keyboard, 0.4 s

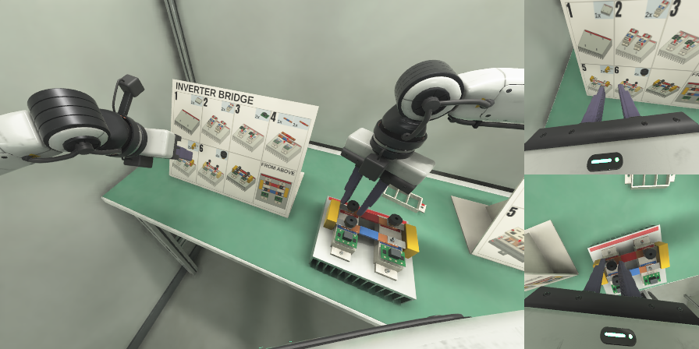R 213 364 246, 0 100 0, 65 0 -76, 31. L -213 324 371, 9 77 64, 99 0 -14, 32. Base. Camera 473, 0 73 68, 100 0 0

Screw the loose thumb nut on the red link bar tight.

R> q44
